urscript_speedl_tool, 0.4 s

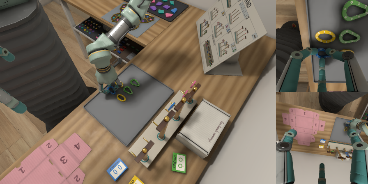R -291 254 167, 0 100 0, 87 0 50, 142, tips 0 -82 147, 71 41 147, -71 41 147. L -156 667 428, 0 100 0, 99 0 -16, 26, tips 0 20 146, 19 -11 146, -18 -10 146. Base. Camera 690, -3 86 52, 100 3 0

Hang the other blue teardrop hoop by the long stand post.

speedl(in_tool([0.000, 0.000, 0.000, 0.00, 0.00, 0.00]), a=5) # right
rq_move(0) # right
set_thumb([0.000, 0.000, 0.000]) # right
set_index([0.000, 0.000, 0.000]) # right
set_middle([0.000, 0.000, 0.000]) # right
speedl(in_tool([-0.006, 0.013, -0.037, -0.03, -0.02, 0.03]), a=5) # left
rq_move(240) # left
set_thumb([0.000, 0.000, 0.000]) # left
set_index([-0.004, 0.001, -0.001]) # left
set_middle([0.003, 0.002, 0.000]) # left
set_base([0.000, 0.000, 0.000])
